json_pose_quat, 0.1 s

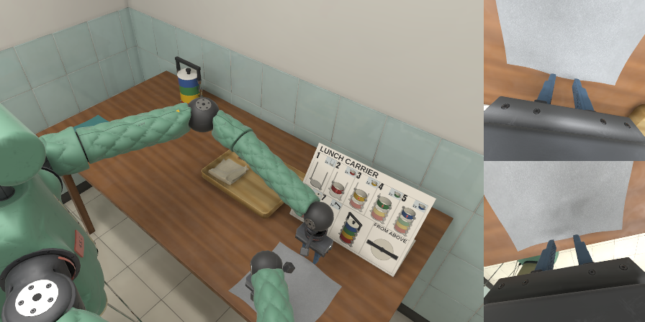R 577 -278 832, 0 0 -100, 34 -94 0, 35. L 799 -200 833, 0 0 -100, -34 94 0, 33. Base. Camera 275 -745 1931, 33 66 -68, 89 -45 -1
{"right": {"position": [0.577, -0.278, 0.832], "rotation": [0.002, -0.985, -0.172, -0.001], "gripper": 0.035}, "left": {"position": [0.799, -0.200, 0.833], "rotation": [0.001, 0.171, -0.985, 0.000], "gripper": 0.033}, "base": [0.000, 0.000, 0.000]}

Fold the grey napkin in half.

{"right": {"position": [0.577, -0.278, 0.824]}, "left": {"position": [0.799, -0.199, 0.824]}}
